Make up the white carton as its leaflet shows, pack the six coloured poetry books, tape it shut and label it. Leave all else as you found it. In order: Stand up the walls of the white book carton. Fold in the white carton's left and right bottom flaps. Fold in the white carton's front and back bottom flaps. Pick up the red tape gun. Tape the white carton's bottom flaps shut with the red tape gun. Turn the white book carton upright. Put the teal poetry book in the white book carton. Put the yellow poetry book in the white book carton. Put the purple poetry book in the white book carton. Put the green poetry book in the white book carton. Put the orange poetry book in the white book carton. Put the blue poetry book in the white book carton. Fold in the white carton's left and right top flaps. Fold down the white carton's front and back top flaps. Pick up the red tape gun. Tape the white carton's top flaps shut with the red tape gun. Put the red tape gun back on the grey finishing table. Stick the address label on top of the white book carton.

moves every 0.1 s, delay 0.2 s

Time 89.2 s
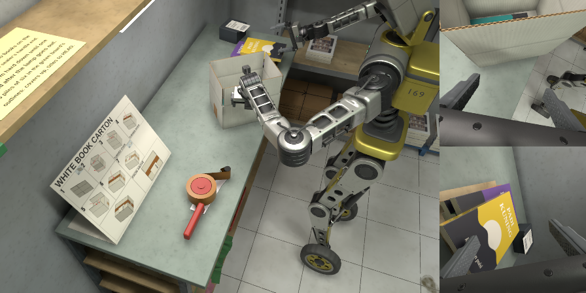C549 R570732620416543533460410515110e682679611 L527724497506587550599500489101e548675402

R512530495
R495528502
R479517508
R470505512
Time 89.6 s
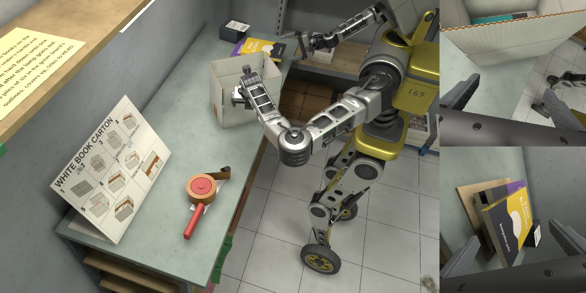C549 R577742617416542533460409515110e685680610 L527724497506587550599500489101e548675402

R473500510
R481499506
R491497503
R499494501500500500460
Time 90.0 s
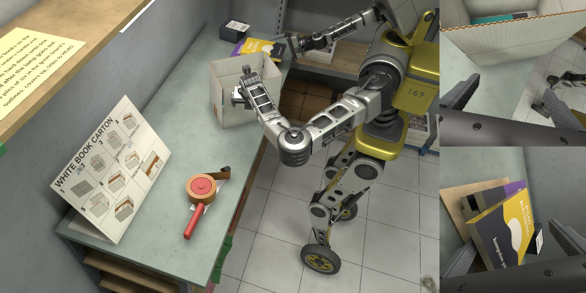C549 R565745622416543533460409515110e675688610 L527724497506587549599500489101e548675402

R503488499500500500460
R504481499500500500460
R505477498500500500460
R506477497500500500460
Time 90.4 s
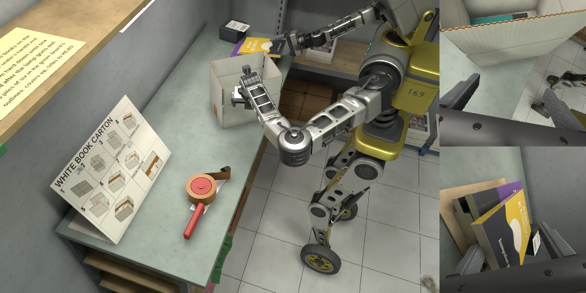C549 R565741622416542533460409515070e676687611 L527724497506587549599500489101e548675402

R503484498500500500461
hold
hold
hold
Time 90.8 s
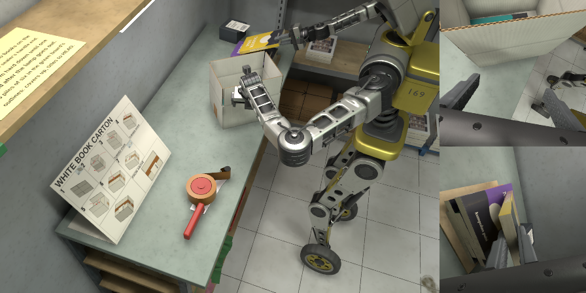C549 R567733621415542533461409515016e679681612 L527724497506587550599500489101e548675402

hold
hold
R500501501
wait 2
R499475500
R499448499
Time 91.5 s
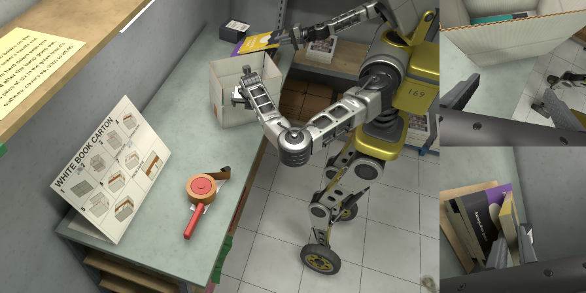C549 R567733621415542533461409514016e679681611 L527724497506587550599500489101e548675402

R497433497
R494434494501499502500
R486438490501496502500e496484503
R478444485500493501500e485491504
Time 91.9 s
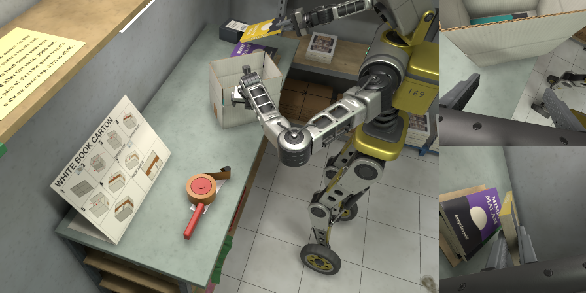C549 R566712620416544533459410516016e682674612 L527724497506587550599500489101e548675402

R467452477500489500500e471498506
R461462470500485499500e463497507
R462469461500484500500
R468474451500485500500
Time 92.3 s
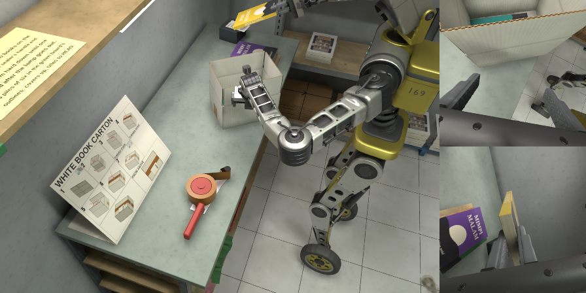C549 R552687610413546517455411510016e671669615 L527724497506587549599500489101e548675402

R478482443500486499500
R487489439501487499500
R493494436501487499500
R496495435500488499500
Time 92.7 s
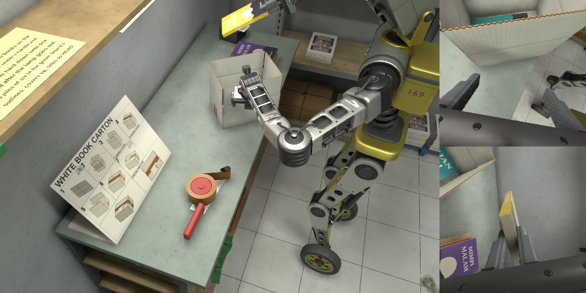C549 R542680589413548500452413501016e658668615 L527724497506587549599500489101e548675402

R497495436500488499500
R497497436500488499500
R498506438500488498500
R498513444501489497500e467499487
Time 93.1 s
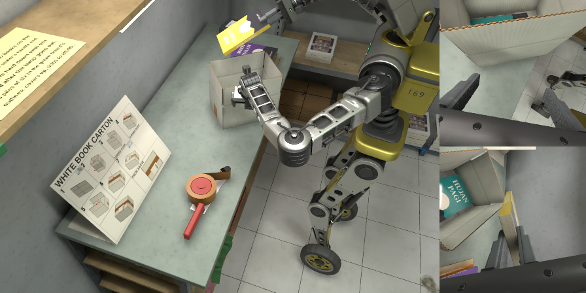C549 R540678557416552482449414490016e639667612 L527724497506587549599500489101e548675402

R499510467501493498500e480500491
R500502490e494501497
Re501500500
hold
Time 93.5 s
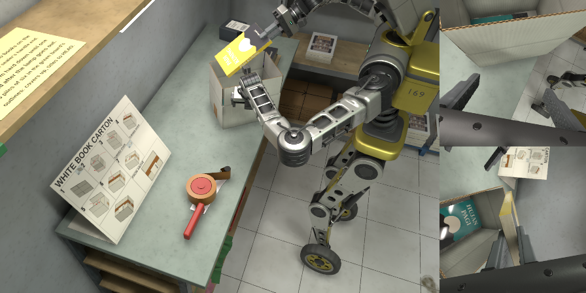C549 R539682541421555474447417483016e630667608 L527724497506587550599500489101e548675402

hold
R495523498503502497500
R489545496505504493500
R484558493505503489500
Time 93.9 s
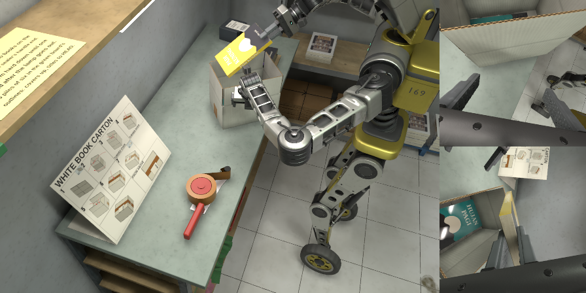C549 R538686541422557476446418483016e628668607 L527724497506587549599500489101e548674402

R482559493505501488500
R482555494505500488500
R483547495504500489500
R487535496503500492500
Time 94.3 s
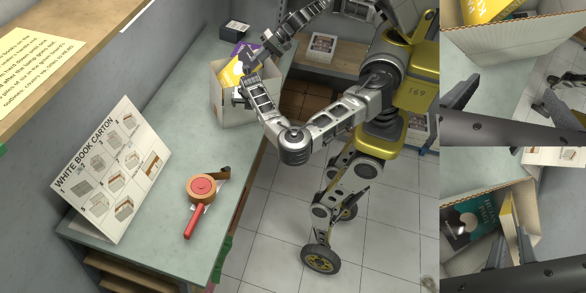C549 R531709538432571482432429479016e620674602 L527724497506587549599500489101e548674402

R491524497502500494500
R493518498502501495500
R493518498502500495540
R496516499501499496540
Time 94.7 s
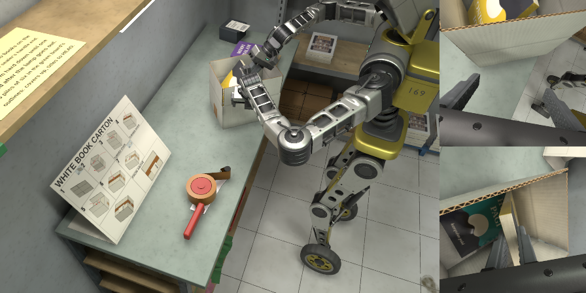C549 R525724537443581486423441476016e611679593 L527724497506587549599500489101e548674402

R500515500500500496540
R502516500501500494540
R503520501502499492540
R509528503502499488514e494503493
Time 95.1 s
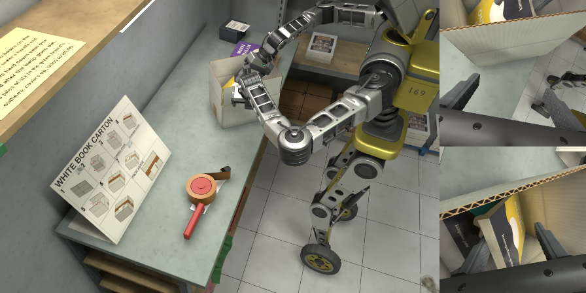C549 R525731537448584486419446475082e609680591 L527724497506587549599500489101e548674402

R516536505503500486500e495506493
R515537505504500486500e494510489
R513537504504500486500e493510486
R509533502503500489500
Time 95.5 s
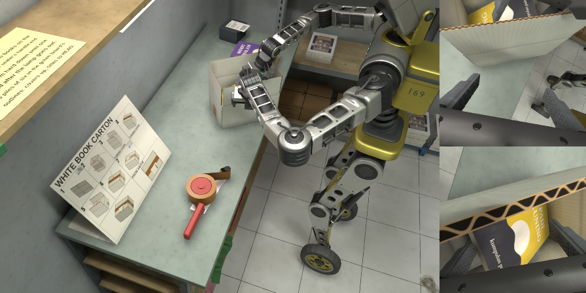C549 R530744538465593489411463473110e606682587 L527724497506587549599500489101e548675402

R506529502502500492500
R504521502502500495500
R504514501501500497500
R506506502501500498500
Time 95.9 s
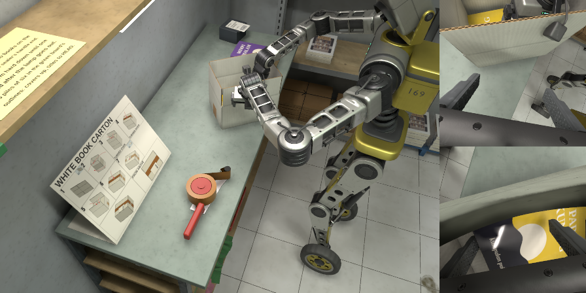C549 R533759539480598493406479471110e603688580 L527724497506587549599500489101e548675402

R507500502501500498500
hold
hold
R500500500
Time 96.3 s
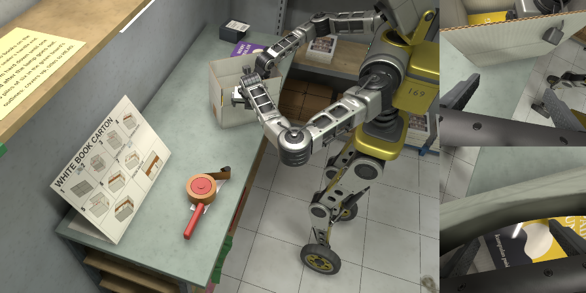C549 R536760540483598495406482471110e604688581 L527724497506587549599500489101e548675402

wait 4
R500499500
hold
hold
hold
R498472499
R495444498
